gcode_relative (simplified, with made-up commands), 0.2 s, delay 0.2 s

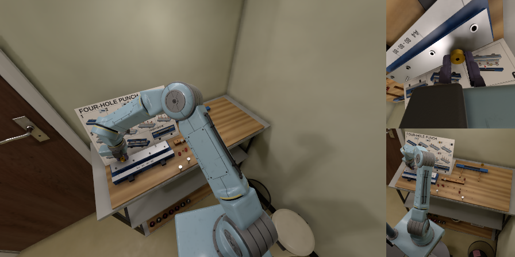R 439 409 86, -1 0 -100, 1 100 0, 25. Head -12 45. Camera 20 168 641, 69 -14 -71, -20 -98 0

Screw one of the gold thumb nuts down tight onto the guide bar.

G91 G1 X-4.0 Y1.4 Z0.0 A0.0 B0.0 C-21.6 S0.0
